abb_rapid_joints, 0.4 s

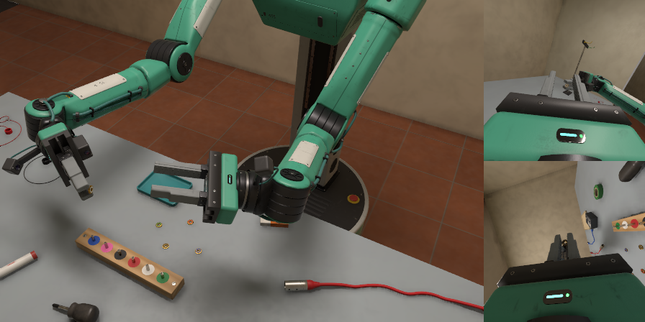R joints 55 -6 5 44 -105 70 16, 852 -3 202, 34 94 -7, -10 -3 -99, 13. L joints 38 -8 18 78 77 -65 116, 796 134 257, 61 -76 24, -79 -59 15, 36. Torso joints 631. Camera 1111 514 735, -60 -43 -68, -58 82 0
T_ROB_R: MoveAbsJ [55.1,-6.3,4.8,44.3,-105.1,69.7,15.5], vmax, fine, tool0;
T_ROB_R: g_MoveTo 12.5;
T_ROB_L: MoveAbsJ [37.7,-8.5,17.7,78.2,77.1,-64.5,116.3], vmax, fine, tool0;
T_ROB_L: g_MoveTo 35.6;
Set_torso [631.3];

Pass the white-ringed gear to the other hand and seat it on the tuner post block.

T_ROB_R: MoveAbsJ [54.6,-8.6,9.3,43.4,-101.9,65.1,25.8], vmax, fine, tool0;
T_ROB_R: g_MoveTo 0.5;
T_ROB_L: MoveAbsJ [46.1,-9.9,20.8,56.4,87.9,-68.0,103.6], vmax, fine, tool0;
